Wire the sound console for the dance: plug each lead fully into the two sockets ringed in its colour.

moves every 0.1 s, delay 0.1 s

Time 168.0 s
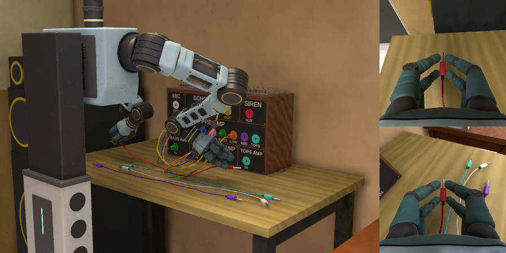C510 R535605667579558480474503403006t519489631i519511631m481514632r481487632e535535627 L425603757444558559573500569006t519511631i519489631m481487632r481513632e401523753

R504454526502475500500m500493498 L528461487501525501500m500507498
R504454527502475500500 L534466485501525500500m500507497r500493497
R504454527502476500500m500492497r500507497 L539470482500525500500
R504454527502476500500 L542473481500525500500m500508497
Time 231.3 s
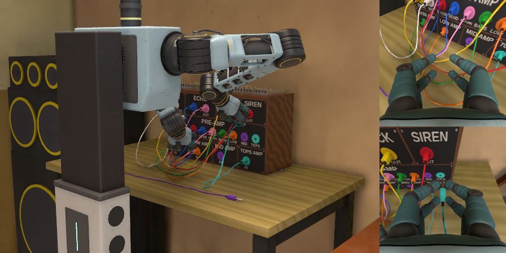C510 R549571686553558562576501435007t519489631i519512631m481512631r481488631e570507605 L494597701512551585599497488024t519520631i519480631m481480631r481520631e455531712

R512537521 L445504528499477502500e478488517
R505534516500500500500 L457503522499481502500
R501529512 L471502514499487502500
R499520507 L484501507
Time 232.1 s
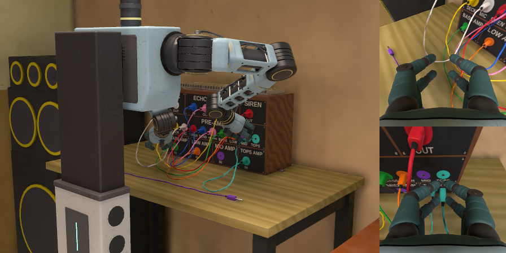C510 R554588696554558561575500434007t519489631i519512631m481512631r481488631e567517613 L471599712483553583598501519024t519520631i519480631m481480631r481520631e446526718

hold
L500500499
hold
hold
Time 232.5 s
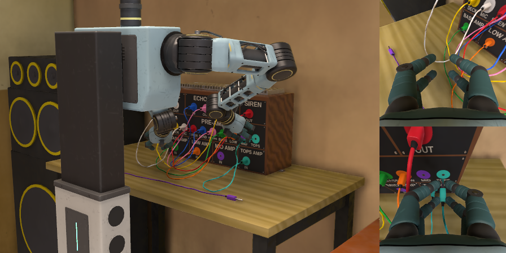C510 R554588696554558562575500434007t519489631i519512631m481512631r481488631e567517613 L471599712483553583598501520024t519520631i519480631m481480631r481520631e446526718

hold
R500500499m500468481
Rr500532481 L500500498
hold
R500499499
hold
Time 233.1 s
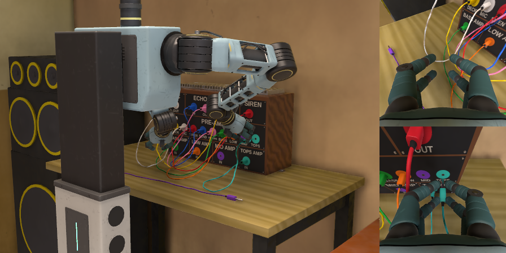C510 R554588696554558562575500434007t519489631i519512631m481512631r481488631e567517613 L472599712483553583598501520024t519520631i519480631m481480631r481520631e446527718

Rr500532480
Rm500468480
hold
R501500501
R503501503
R505501506
R507501508
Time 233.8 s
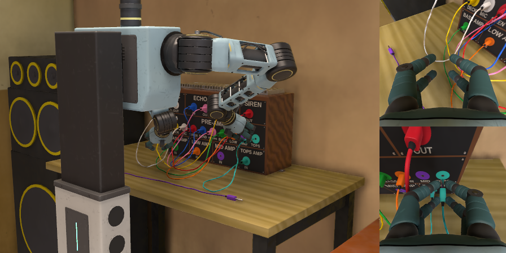C510 R555589697554558562575500434007t519489631i519512631m481512631r481488631e567517613 L472599712483553583598501520024t519520631i519480631m481480631r481520631e446527718

R508500509501500499500
R508499509502500498500
R508498508505500495500
R507498508508500493500
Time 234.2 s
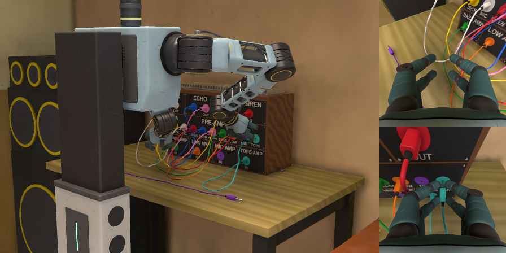C510 R558589700554556562575500434007t519489631i519512631m481512631r481488631e566517614 L472599712483553583598501520024t519520631i519480631m481480631r481520631e446527718

R505499506508500494500
R504499504506500495500r500533480
Rm500467480
hold
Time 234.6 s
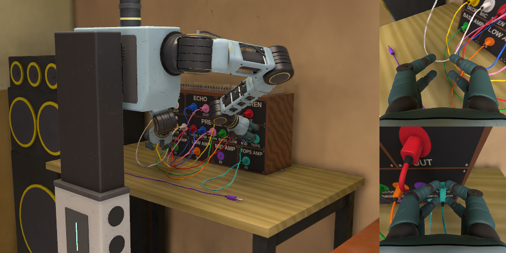C510 R559588702558548566575500434007t519488631i519512631m481512631r481488631e565519615 L471599712483553583598501520024t519520631i519480631m481480631r481520631e446527718

hold
Rt500502500i500498500m500471483r500530483
Rt500505500i500494500m500491496r500509496
R501499500t500494500i500506500m500501499r500499499
R500499499t500490500i500508500m500502499r500498499
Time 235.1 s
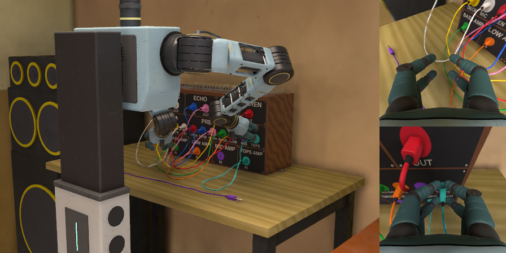C510 R559588702558547566575500434002t519491631i519509631m481513631r481488631e565520615 L471599712483553583598501520024t519520631i519480631m481480631r481520631e446527718

R499500498501501499500t500489499m500502498r500497498
R498500497503501497500t500493500m500502499
R497500496504500496500t500496500m500503500r500498499
R496500496505500495500t500498500m500503501r500498501
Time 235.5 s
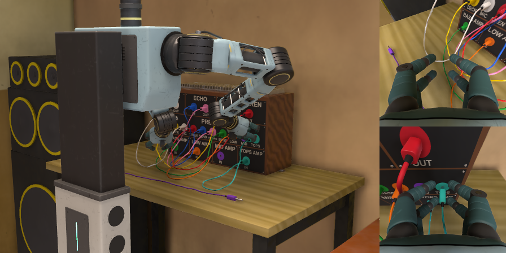C510 R559588702559545567575500434022t519479631i519517631m481515630r481485630e565520615 L472599712483553583598501520024t519520631i519480631m481480631r481520631e446527718

R496500495506500494500
R494501494507500494500t500502500
R493501492507500494500t500504501i500494500m500496501r500503501
R493501493505500496500t500504500
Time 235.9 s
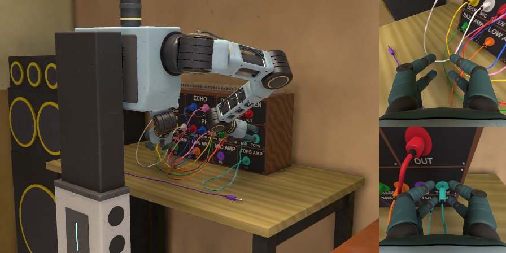C510 R558588700562536570575500434022t519479631i519518631m481517631r481483631e564523615 L472599712483553583598501520024t519520631i519480631m481480631r481520631e446527718

R495500494504500497500t500505500i500494500m500495500r500504500
Rt500506500i500494500m500494500r500505500
Ri500494500m500494500r500505500
Rt500505500i500494500m500495500r500505500
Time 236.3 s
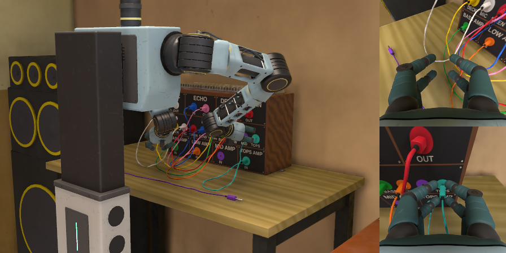C510 R557589699563531571575500434009t519485631i519510631m481511631r481488631e564525616 L471599712483553583598501520024t519520631i519480631m481480631r481520631e446527718

Rt500506500i500494500m500494500r500505500
R500499500t500506500i500494500m500499500r500501500
R501499501t500506500i500494500
Rt500506499r500500499
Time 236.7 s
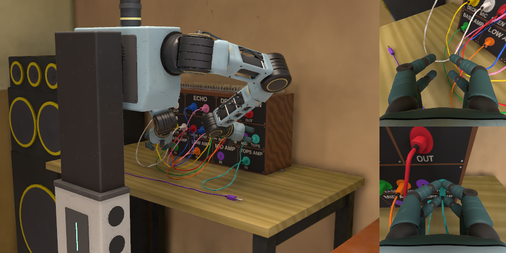C510 R557589699563531571575500434000t519491632i519505632m481509632r481490632e563525616 L471599712483553583598501520024t519520631i519480631m481480631r481520631e446527718

R501500501t500507499
Rt500508499m500499499
Rt500506497i500490495m500493497r500507498
Rt500515492i500475486m500478489r500522490
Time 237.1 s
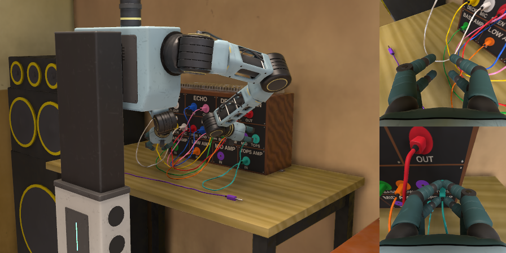C510 R557589699563531571575500434000t519494633i519506634m481509632r481489631e563525616 L472599712483553583598501520024t519520631i519480631m481480631r481520631e446527718

Rt500525483i500461471m500464476r500535477
Rt500532477i500455458m500457464r500542465
Rt500531477
R500499500t500530478m500459464
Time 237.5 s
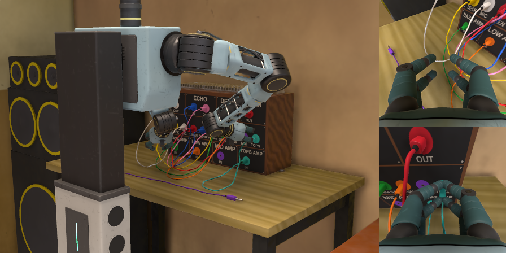C510 R557589699563531571575500434000t519496631i519505633m481506631r481492631e563525616 L471599712483553583598501520024t519520631i519480631m481480631r481520631e446527718

R501499501
R503499503
R506499506
R508500508
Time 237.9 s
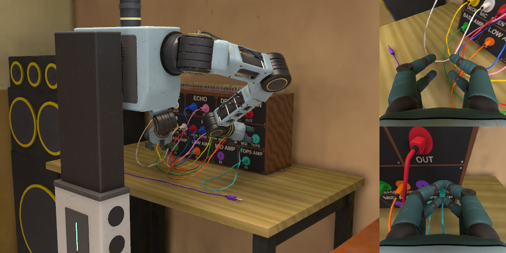C510 R557588699563531571575500434000t519496631i519505633m481506631r481492631e563525616 L471599712483553583598501520024t519520631i519480631m481480631r481520631e446527718

R511500510
R512500512
R513500512
R511500511
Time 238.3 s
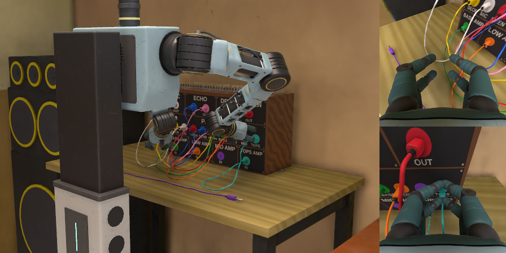C510 R559588701563532571575500434000t519496631i519505633m481506630r481492630e563524616 L471599711483553583598501520024t519520631i519480631m481480631r481520631e446527718

R511501510
R511501510
hold
R511501510
hold
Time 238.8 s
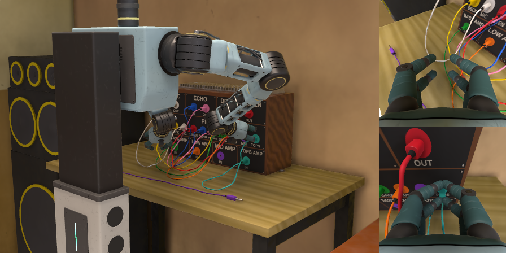C510 R559588701562533571575500434000t519496631i519505633m481505630r481492630e563524616 L471599711483553583598501520024t519520631i519480631m481480631r481520631e446527718

hold
R509501508t500527481i500457462m500462469r500538470 L494502506499497501500
R507501505t500513491i500475481m500478485r500523485 L485503509499492501500
R504501502t500493499i500502495m500503498r500499498 L470504514498486501500
R501501499t500485501i500515499m500514501r500488501 L458504517497481500500
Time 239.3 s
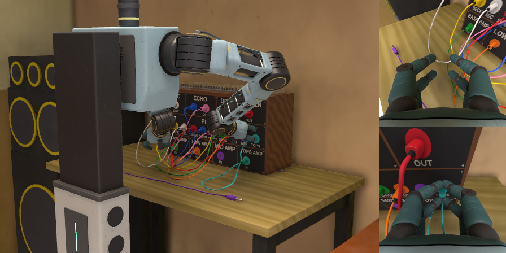C510 R559588701562532571575500434000t519495630i519505632m481506630r481492630e563524616 L467599712478553582597502525024t519520631i519480631m481480631r481520631e445527719

R499501497t500486501i500515500m500516502r500487502 L449504519496478500500
R497500495m500516502r500487502 L444503519496476500500
R495497494499500500500m500507501 L442503518496476500500
R493494492497500502500m500501500r500498500 L442503517496475500500
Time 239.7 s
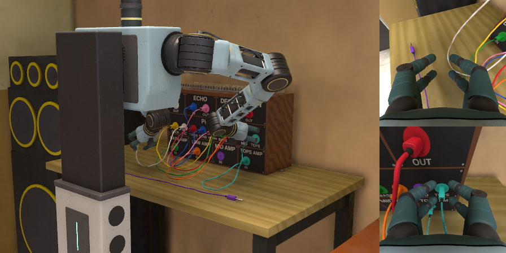C510 R560589701563531571575500434020t519481631i519517631m481520631r481481631e564524616 L453601719461557573589503545024t519520631i519480631m481480631r481520631e431526723

R490491489493502506500m500498500r500502500 L443503518496476500500
R487489484490504508500 L444505518497477499500
R481490477491510508500 L446510517499482499500
R477493471492516506500 L448516515502487499500
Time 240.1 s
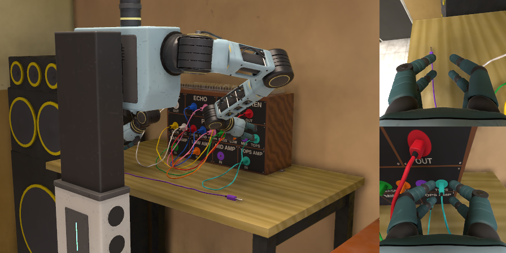C510 R556586697562541566573500432024t519480631i519520631m481521631r481479631e565522614 L431603725442560554571505570024t519520631i519480631m481480631r481520631e413522725

R474496467495521503500 L453520512505493500500e467507492
R473499465496523502500 L459521509506496500500e471511491
R475502464497525501500 L471517506505499500500e478511492
R479505463497525501500 L482512503e486509494
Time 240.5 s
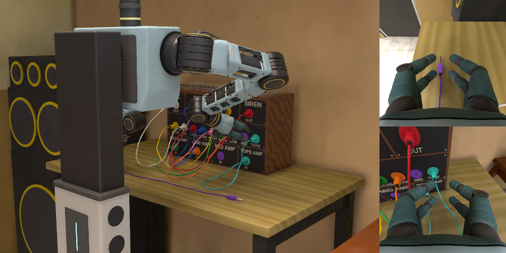C510 R548585686573548548556498417024t519480631i519520631m481520631r481480631e563524617 L415609729437558551564502577024t519520631i519480631m481480631r481520631e400524723

R485509461499525502500e484523510 L492506501
R489513460500525503500e485507515
R492515460501526503500e484489523
R493515460501526502500e483480527
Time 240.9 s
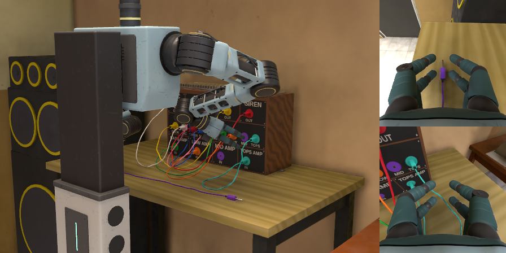C510 R543589673582551525530498405024t519480631i519520631m481520631r481480631e558530621 L412612730437557553564500576024t519520631i519480631m481480631r481520631e396526721

R494514460501526502500e484482523
R493514460501526502500e487490516
R494515459501526503500e491497509
R493516459501526503500e495503504
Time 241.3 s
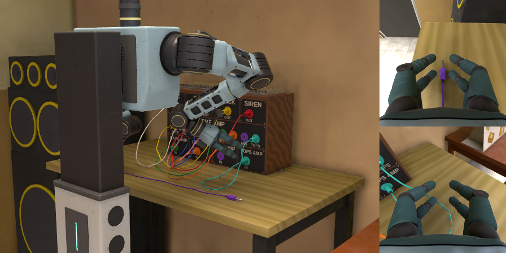C510 R541594659585553501502500400024t519480631i519520631m481520631r481480631e553525629 L411612730437557553564500576024t519520631i519480631m481480631r481520631e396526721

R493516459502526503500e498506500
R493516460502526503500e500507498
R493517462502526502500e500503499
R494519464501526502500e497501502 L500499499
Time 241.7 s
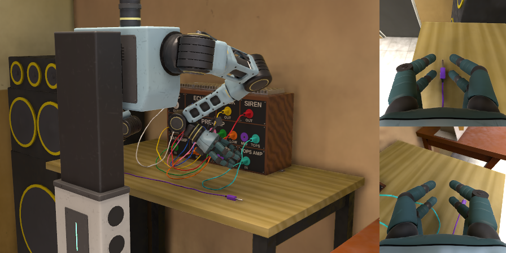C510 R538599645580556478473501404024t519480631i519520631m481520631r481480631e551526630 L412612730437557553564500576024t519520631i519480631m481480631r481520631e396526721

R494521469500525501500e495501504
R494523474500525501500e496505502
R495523479500522501500e498511498
R496520482499517501500e500513495
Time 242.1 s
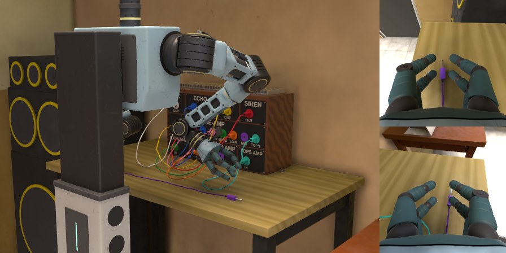C510 R536605636571557459449501414024t519480631i519520631m481520631r481480631e550527630 L412612730437557553564500576024t519520631i519480631m481480631r481520631e396526721

R498515487500510501500
R499509491500505501500
R499505495
hold
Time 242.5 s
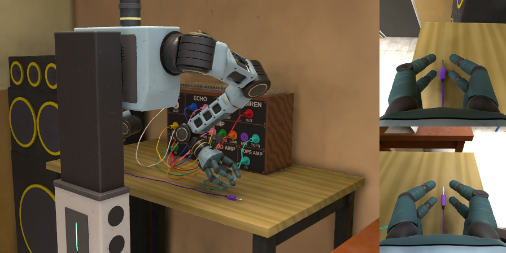C510 R535611631564557448437500422024t519480631i519520631m481520631r481480631e550531629 L412612730437557553564500576024t519520631i519480631m481480631r481520631e396526721

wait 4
R501500499
hold
hold
hold
R500505499 L501504498
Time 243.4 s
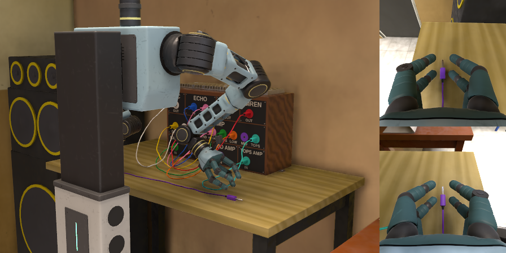C510 R535612630563557448436500423024t519480631i519520631m481520631r481480631e550531629 L412612730437557553564500576024t519520631i519480631m481480631r481520631e396526721

R500511499 L501510498
R500518499 L501517498
R501521499 L501520499
R500519499 L500518499
